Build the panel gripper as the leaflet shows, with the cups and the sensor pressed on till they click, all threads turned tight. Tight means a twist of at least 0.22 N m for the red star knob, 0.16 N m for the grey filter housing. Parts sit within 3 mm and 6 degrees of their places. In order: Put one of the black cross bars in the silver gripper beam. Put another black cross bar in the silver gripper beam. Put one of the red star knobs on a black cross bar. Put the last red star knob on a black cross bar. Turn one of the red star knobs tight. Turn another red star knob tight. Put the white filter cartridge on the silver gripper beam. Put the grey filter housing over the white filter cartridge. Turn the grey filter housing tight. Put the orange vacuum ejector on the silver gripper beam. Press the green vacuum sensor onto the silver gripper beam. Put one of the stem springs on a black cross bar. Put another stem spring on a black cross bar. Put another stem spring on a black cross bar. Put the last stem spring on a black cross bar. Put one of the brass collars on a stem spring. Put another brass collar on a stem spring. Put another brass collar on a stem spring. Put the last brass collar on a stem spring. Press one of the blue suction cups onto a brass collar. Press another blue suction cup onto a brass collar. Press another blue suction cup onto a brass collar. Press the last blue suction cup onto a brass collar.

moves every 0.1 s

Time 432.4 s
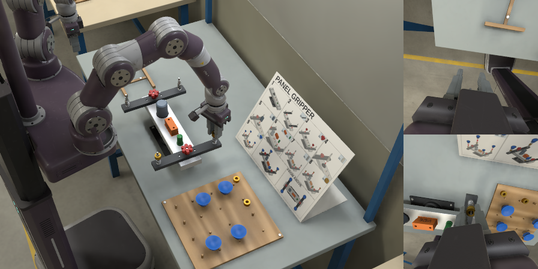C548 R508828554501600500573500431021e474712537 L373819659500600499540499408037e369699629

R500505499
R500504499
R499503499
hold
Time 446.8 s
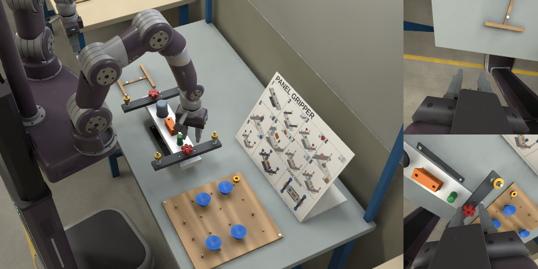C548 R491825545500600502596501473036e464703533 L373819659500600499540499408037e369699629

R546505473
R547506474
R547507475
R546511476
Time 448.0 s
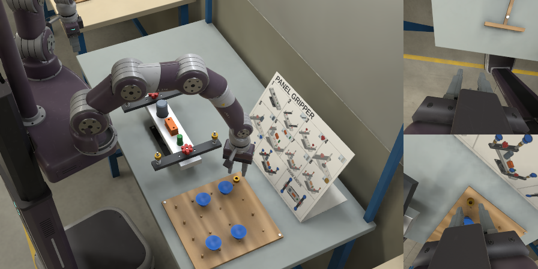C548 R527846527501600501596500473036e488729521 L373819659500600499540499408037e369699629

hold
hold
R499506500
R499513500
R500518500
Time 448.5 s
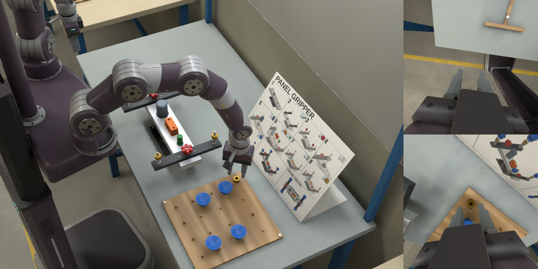C548 R526849527501600501596499473036e489732521 L373819659500600499540499408037e369699629

R500521500
R499519499
R499514499500500500500
R499507499
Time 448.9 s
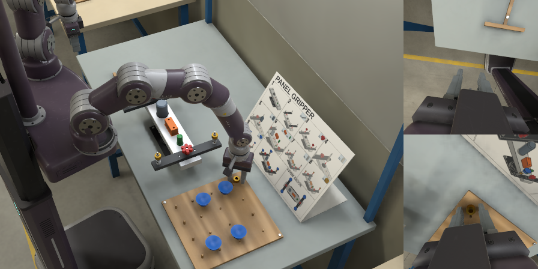C548 R527857527500600501596500473036e491739521 L373819659500600499540499408037e369699629

hold
hold
R499499500500500500464
hold
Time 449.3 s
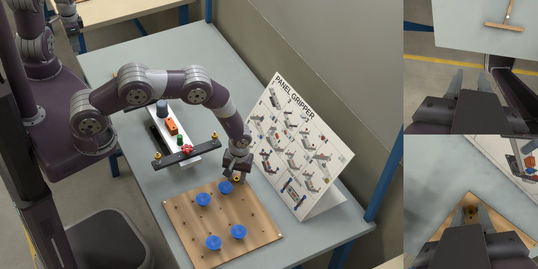C548 R526857527500600501596500473021e491740521 L373819659500600499540499408037e369699629

hold
hold
R500498500
R500493500
R499486500
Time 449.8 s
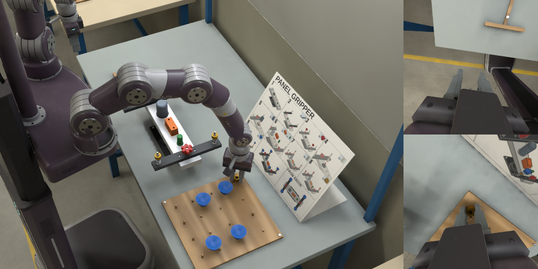C548 R527856528500600501596500473021e491739521 L373819659500600499540499408037e369699629

R498477504500498500500
R498469510500495500500
R497468524500493500500
R495472537500492500500
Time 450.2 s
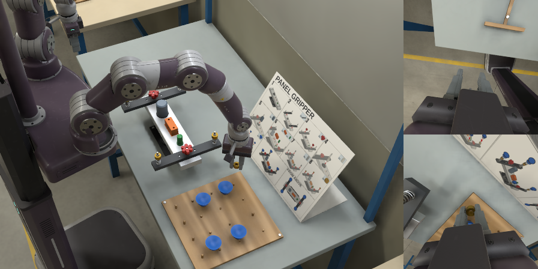C548 R526845533501600501598499479021e488729524 L373819658500600499540499408037e369699629

R494478546500491501500
R495483549500491501500
R494487550501492500500
R492488550501492500500
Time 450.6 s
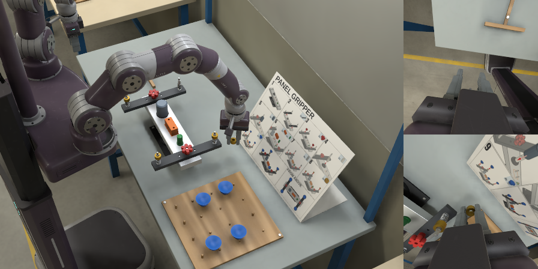C548 R524837556501600500600499494021e483725536 L373819659500600499540499408037e369699629

R488488549501492500500
R485488549501492500500
R482487548501491500500
R479488546500491501500
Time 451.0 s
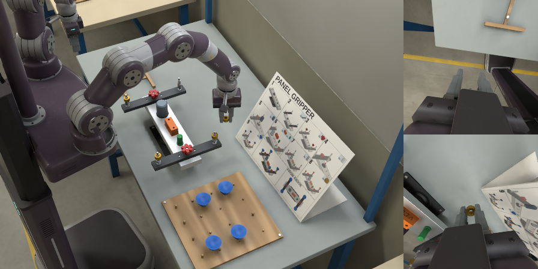C548 R517831577501600500600499507021e477724548 L373819659500600499540499408037e369699629

R476488544500492501500
R473488543501492500500
R470488540501491500500
R467487538501491501500
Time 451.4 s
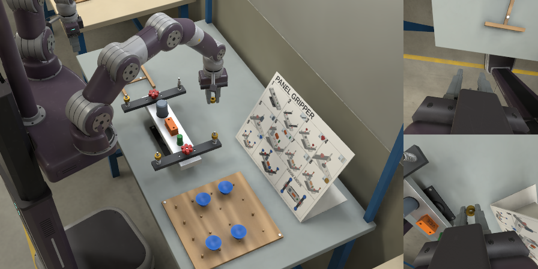C548 R505827596501600500598499519021e469723558 L373819659500600499540499408037e369699629

R464487535501492501500
R462488534501492500500
R461489532500492501500
R461489530500492501500
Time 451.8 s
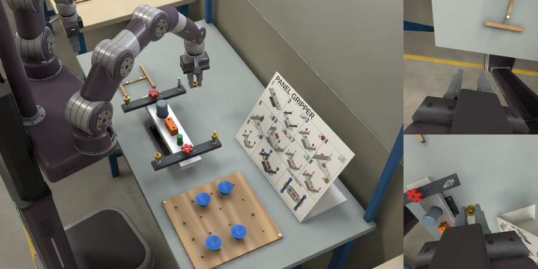C548 R488822611500600500595500531021e459720565 L373819659500600499540499408037e369699629

R463491528500493501500
R467494525501494500500
R477499517501495500500
R487504508
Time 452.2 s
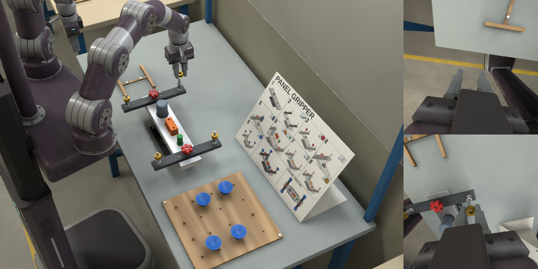C548 R476820621500600501592499539021e451720570 L373819659500600499540499408037e369699629

R494503502500499501500
hold
R500499499
hold
hold
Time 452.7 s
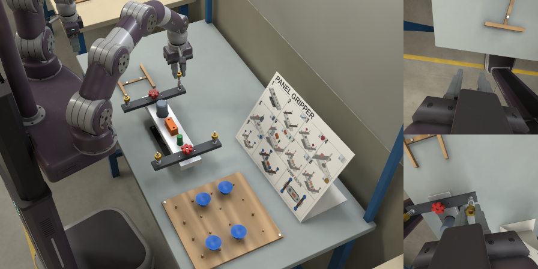C548 R475821621500600501592500539021e450721571 L373819659500600499540499408037e369699629

hold
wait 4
R500501498
R500503497
R500504497
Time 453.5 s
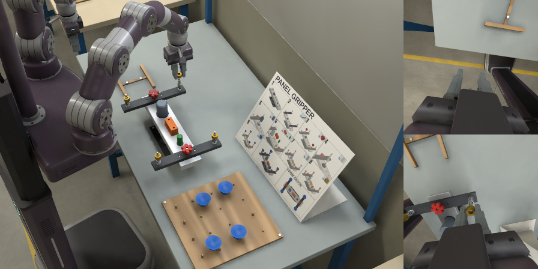C548 R475822621500600501592500539021e450722571 L373819659500600499540499408037e369699629

R500505498
R500505499
R500505499
R500504499
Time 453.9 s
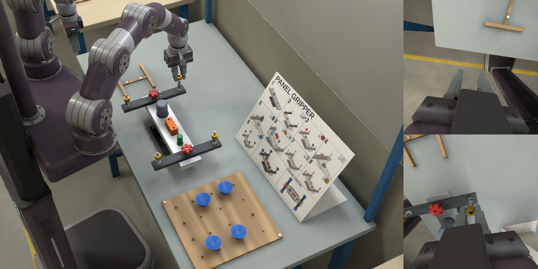C548 R476825621500600500592500539021e451723572 L373819659500600499540499408037e369699629

R500504499
R500504499
R500505498
R500505498
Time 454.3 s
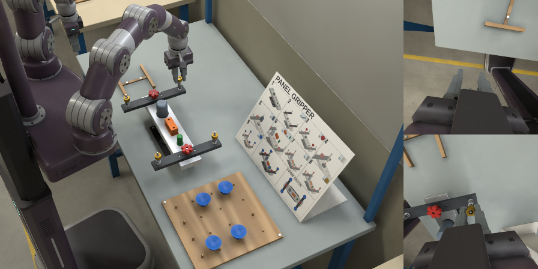C548 R476827621500600500592500539021e451725573 L373819659500600499540499408037e369699629

R499505499
R499504499
R500504499
R500504499
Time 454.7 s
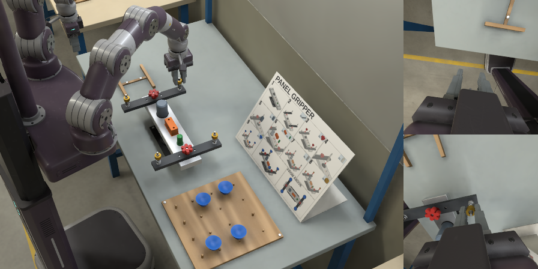C548 R476829621500600500592500539021e451727573 L373819659500600499540499408037e369699629

R500504499
hold
hold
hold
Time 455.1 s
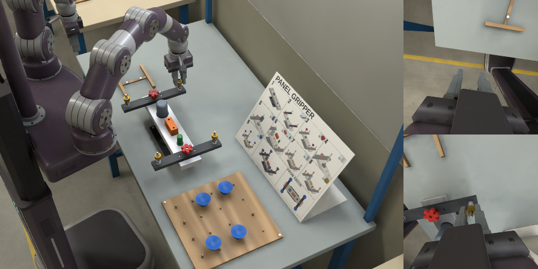C548 R476830621500600501592500539021e451727573 L373819659500600499540499408037e369699629

R500501498500500500512
hold
hold
hold
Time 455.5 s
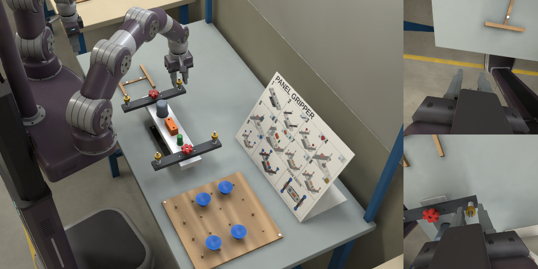C548 R476831621500600500592500539033e451728573 L373819659500600499540499408037e369699629

R499495499
R499489499
R501483491
R504480476
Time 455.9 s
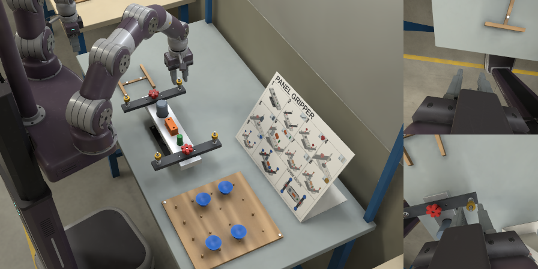C548 R476827620500600501592500539033e451724572 L373819659500600499540499408037e369699629

R507483462500500500531
R509491451
R510498445
R510501444
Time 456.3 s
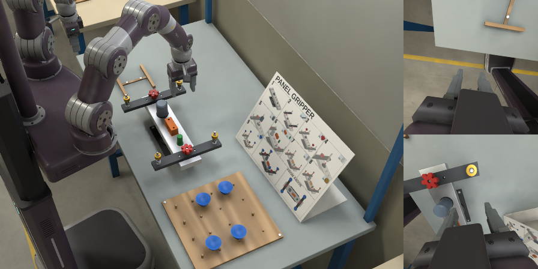C548 R480823598500600501592499539064e454713561 L373819659500600499540499408037e369699629

R509503445
R509503444
R510503443
R510503444
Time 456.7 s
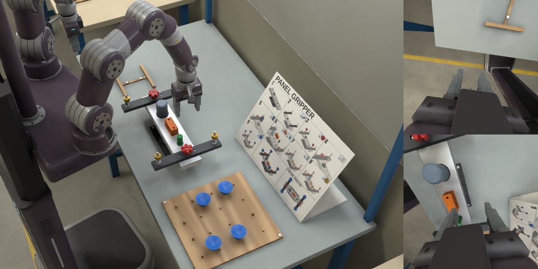C548 R485824574500600501592499539064e458707550 L373819659500600499540499408037e369699629

R510503444
R509503444
R510503444
R510504444
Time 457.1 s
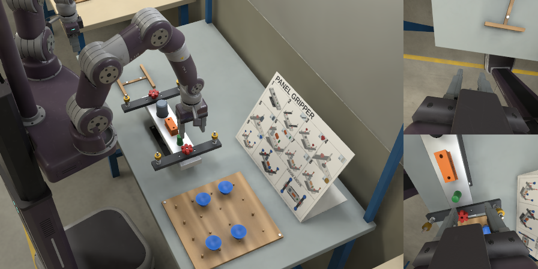C548 R489825551500600501592499539064e463704537 L373819659500600499540499408037e369699629

R510503444
R509503444
R509504444
R509506444
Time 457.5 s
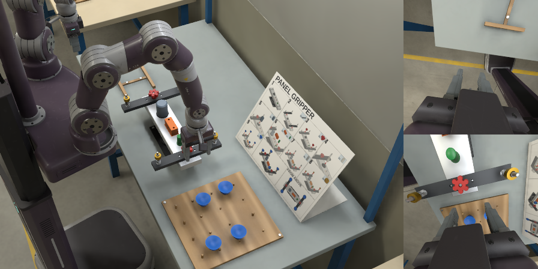C548 R493827527500600501592499539064e468704523 L373819659500600499540499408037e369699629

R509510445
R509516447
R508524454
R506532464
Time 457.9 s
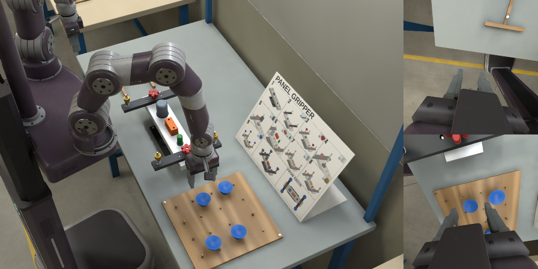C548 R497836507500600501592500539064e475710508 L373819659500600499540499408037e369699629

R504532476
R502525488
R500515496
R499506499
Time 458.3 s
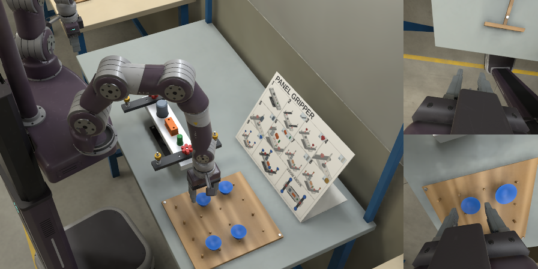C548 R498845502500600500592500539064e480720504 L373819659500600499540499408037e369699629

hold
hold
R498503499
R498507500
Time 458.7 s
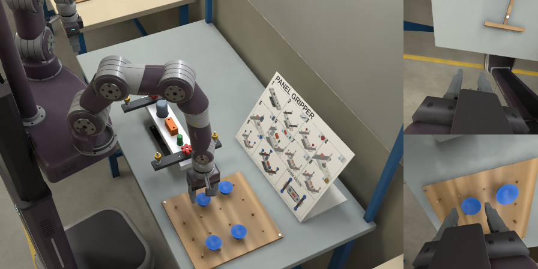C548 R498846502500600500592500539064e480721504 L373819659500600499540499408037e369699629

R499512500
R499514500
R499512500
R499508500
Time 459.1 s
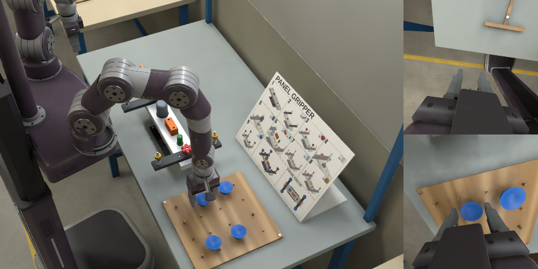C548 R498852502500600500592500539064e483726504 L373819659500600499540499408037e369699629

R499504499
hold
hold
R500499500500500500460
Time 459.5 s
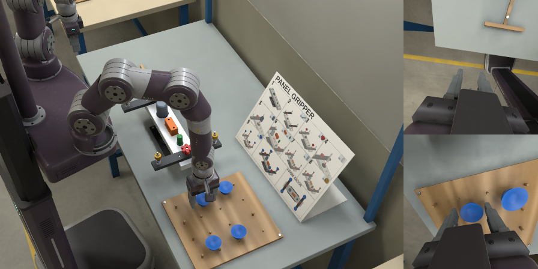C548 R497853502500600500592500539064e483727503 L373819659500600499540499408037e369699629

R500499500500500500460
R499499500500500500460
R499499500500500500490
R499498500500500499490
R500493499500500499490
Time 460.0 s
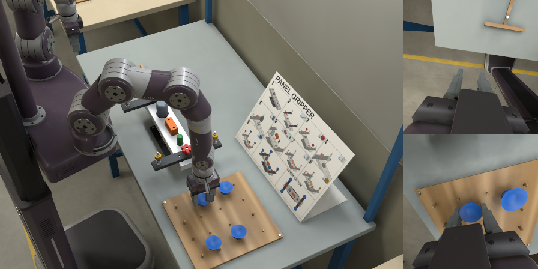C548 R498853502501600500592499539047e483726504 L373819659500600499540499408037e369699629

R499486500
R499475502
R498465505
R496460515
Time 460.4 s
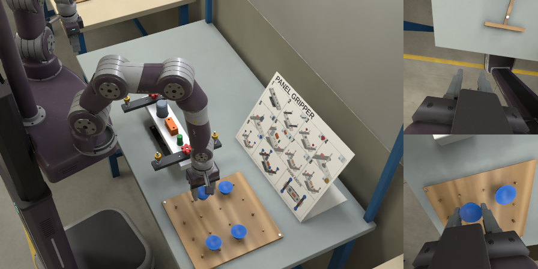C548 R498843503502600500592499539047e479717505 L373819659500600499540499408037e369699629

R494460527
R492465537
R491472544
R490480548501499501500
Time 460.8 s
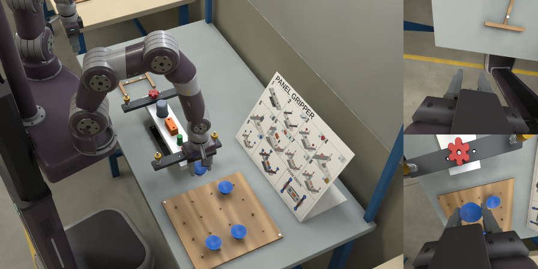C548 R495828518502600499592499539047e469705516 L373819659500600499540499408037e369699629

R490485550
R490489551
R489491552
R489492552
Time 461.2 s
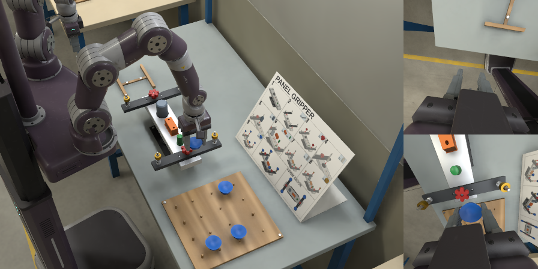C548 R491823538501600499592499540047e463701529 L373819659500600499540499408037e369699629

R489492552
R490492552
R490491552
R489491551
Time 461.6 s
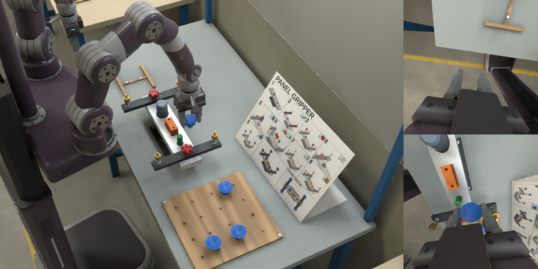C548 R487819560501600499592499540047e458701541 L373819659500600499540499408037e369699629

R489492552
R490492552
R490492552
R490491552
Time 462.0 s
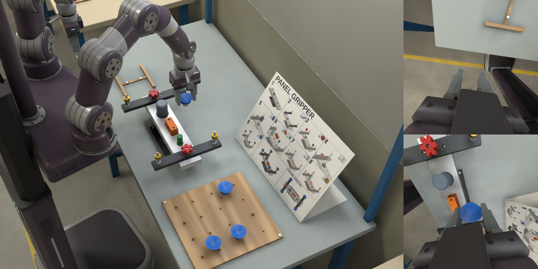C548 R482816586501600500592500540047e453704552 L373819659500600499540499408037e369699629

R490491551
R490492551
R490494551
R490499548
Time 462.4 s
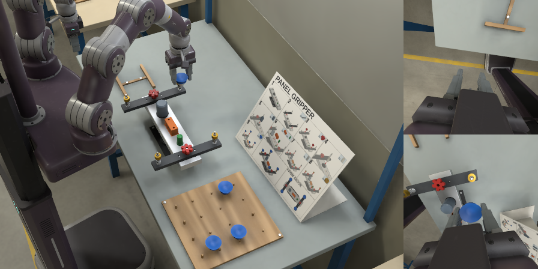C548 R478813606500600500592500540047e450710563 L373819659500600499540499408037e369699629

R491505541
R494509527
R497511512
R500507503
